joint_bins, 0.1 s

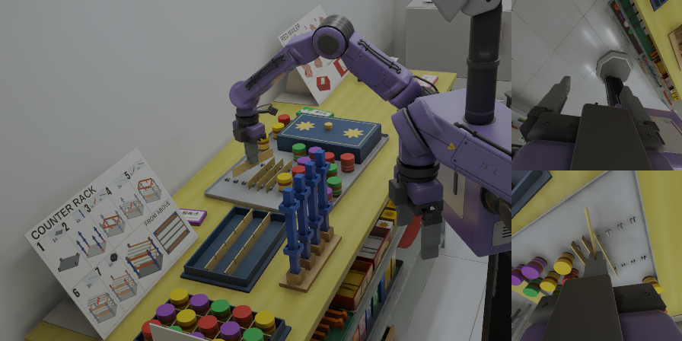R joints 141 21 -30 86 22 -59 -54, 473 -539 98, 0 0 -100, 51 -86 0, 1. L joints 169 71 52 120 7 -145 105, 332 301 347, 0 0 -100, -1 -100 0, 94. Torso joints 739. Base. Camera 739 1169 1035, -14 -86 -49, -97 21 -11

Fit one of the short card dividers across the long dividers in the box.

128 120 129 132 134 128 144 0 128 128 128 128 128 128 128 255 128 128 128 128
